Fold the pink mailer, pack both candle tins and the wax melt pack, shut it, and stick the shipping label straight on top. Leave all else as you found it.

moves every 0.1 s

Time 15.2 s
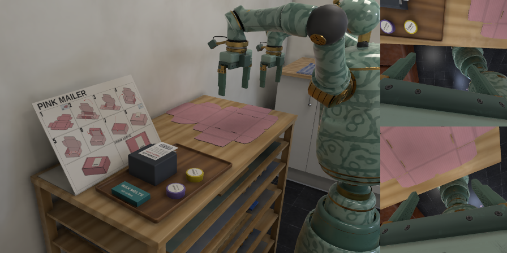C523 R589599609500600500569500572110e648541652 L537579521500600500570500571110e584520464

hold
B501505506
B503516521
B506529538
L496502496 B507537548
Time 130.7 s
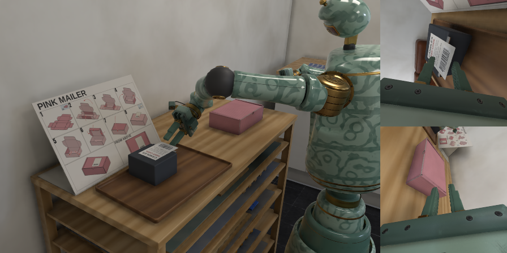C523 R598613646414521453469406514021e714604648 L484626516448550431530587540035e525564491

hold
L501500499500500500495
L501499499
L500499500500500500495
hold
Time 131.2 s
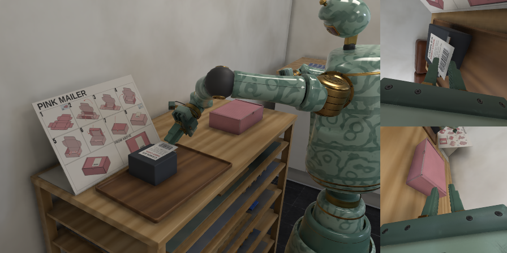C523 R598613646414521453469406514021e714604648 L484626516448550431530587540021e525564491

L500500500500500500495
hold
L501499499501500500495
hold
L500500500500500500497
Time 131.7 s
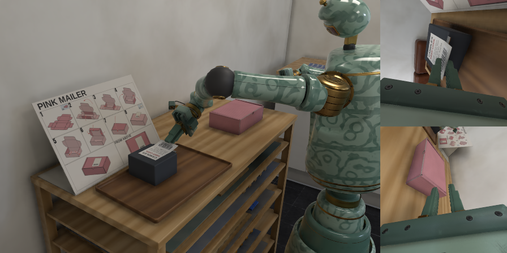C523 R598613646414521453469406514021e714604648 L484626516448550431530586540006e525563490

L500500500
L500500500500500500497
hold
L501501500
hold
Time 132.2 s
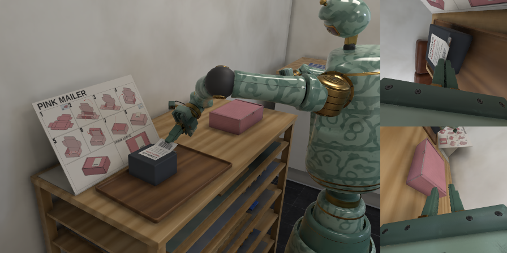C523 R598613646414521453469406514021e714604648 L484626516448549431530587539002e525563491

L501500500
L501493500
L501484499
L500472499
L499462497
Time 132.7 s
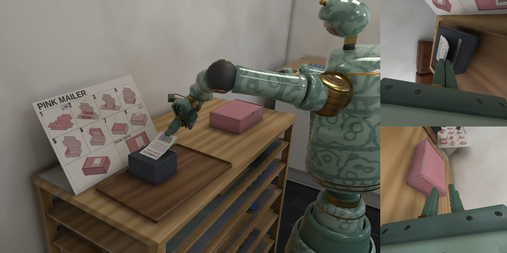C523 R599613646414521453469406514021e714604648 L484616515448550431530586540000e526559489

L500458498500501500500e505478488
L503460503500504499500e506479492
L513473518501509498500
L523486533502514497500
L528493540502516497500
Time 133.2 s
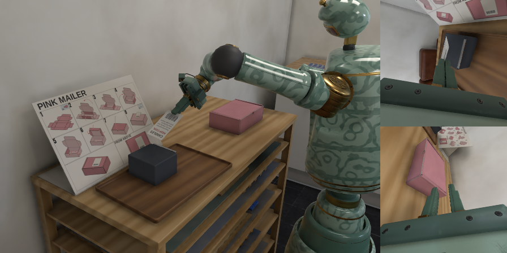C523 R598613646414521453469406514021e714604648 L491602525439554442540584536000e529548487

L529497541502517497500e501496516
L529498542502517496500e500500517
L529499542502517496500
L530498542502517496500
L531498542502517496500e505493524
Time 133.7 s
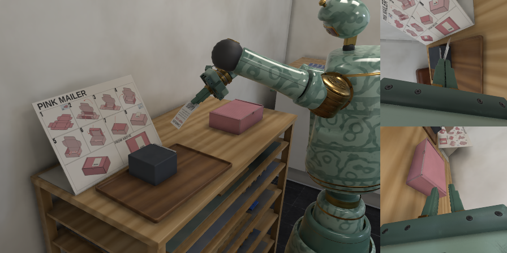C523 R598613646414521453469406514021e714604649 L507600549428561467556580523000e530546498

L531499543502518496500e504497523
L530499543502518496500e503503523
L530501543502517496500e502507523
L530501544501517496500e502512526
L530502544500518495500
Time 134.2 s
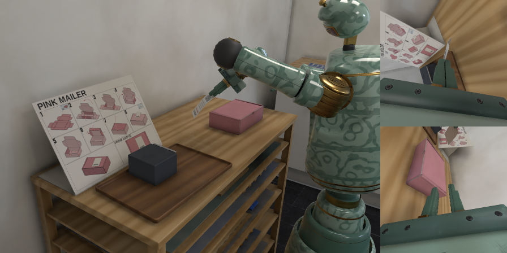C523 R598613646414521453469406514021e714604648 L522600571426566490566575507000e532547513

L530503544500518495500
L530504544500518495500
L530504544499518496500e506522528
L531504544499518496500e507526528
L531503544500518495500e509526527
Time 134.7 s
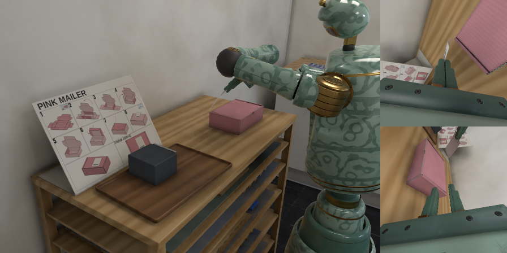C523 R598613646414521453469406514021e714604648 L541602598434573515571568480000e535557528

L531503544500518495500e511526526
L531504544500518496500e513529526
L531504544500518496500
L529503541500517496500
L518502525500511498500
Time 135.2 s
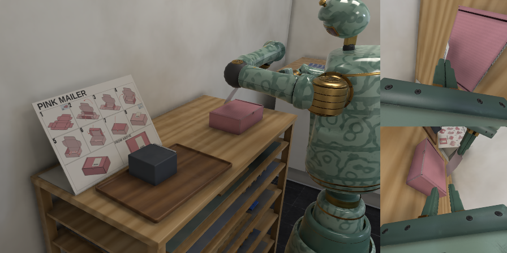C523 R599613646414521453469406514021e714604648 L557604620448579533566562457000e544570543

hold
L500500500
hold
L500501500
L499510498500501500500
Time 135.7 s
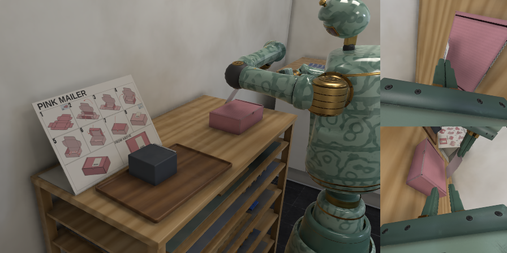C523 R599613646414521453469406514021e714604648 L558605621449579534565562456000e545572544

L498518496500502500500
L502518494
L508515492
L511514492
L510513493
